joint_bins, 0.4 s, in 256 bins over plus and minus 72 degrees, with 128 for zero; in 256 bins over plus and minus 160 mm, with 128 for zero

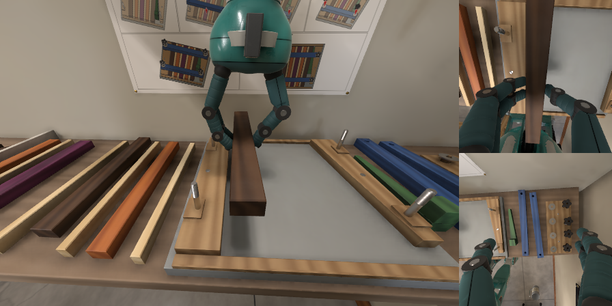R joints 73 93 -42 114 -82 90 -54, 435 -355 254, 25 3 -97, 10 -99 0, 126, tips 0 -75 146, 12 74 147, -12 74 147. L joints 100 39 -82 102 -83 82 -1, 403 24 105, -4 2 -100, 10 -99 -2, 24, tips 0 21 145, 12 -20 146, -12 -20 146. Torso joints 478. Base. Head 9 33. Camera 196 13 211, 83 13 -55, 15 -99 0

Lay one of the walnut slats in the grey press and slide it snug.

128 128 128 128 128 128 128 255 128 128 128 128 128 128 128 128 128 122 120 124 122 121 123 128 19 128 128 128 128 128 128 128 128 128 128 128 128 128 128 128
